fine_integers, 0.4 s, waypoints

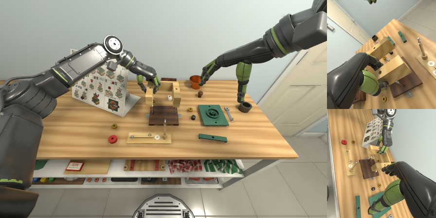R 378 -166 300, 0 1 -100, 70 72 0, 96, tips 15 -12 123, 21 106 124, 4 106 125, -13 107 122, -28 104 102. L 542 63 174, 0 -11 -99, 0 99 -11, 24, tips 15 -27 124, 24 -66 125, 6 -66 125, -10 -43 56, -22 -42 51. Base. Head 0 46. Camera 104 -1 500, 70 0 -72, 0 -100 0
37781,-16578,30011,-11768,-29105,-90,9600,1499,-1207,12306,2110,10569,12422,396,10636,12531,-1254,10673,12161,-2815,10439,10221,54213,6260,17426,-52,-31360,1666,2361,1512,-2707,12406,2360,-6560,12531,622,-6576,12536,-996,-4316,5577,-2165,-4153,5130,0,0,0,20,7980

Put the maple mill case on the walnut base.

38290,-17051,29410,-11255,-29295,-93,8454,1499,-7,12406,2110,9369,12523,396,9436,12531,-1254,9473,12161,-2815,9539,10721,54124,6190,15725,15,-31342,1642,857,1884,-4919,11704,2177,-5197,12062,577,-5419,12012,-1010,-4346,5550,-2109,-4092,5184,-2,-73,-3,151,7962
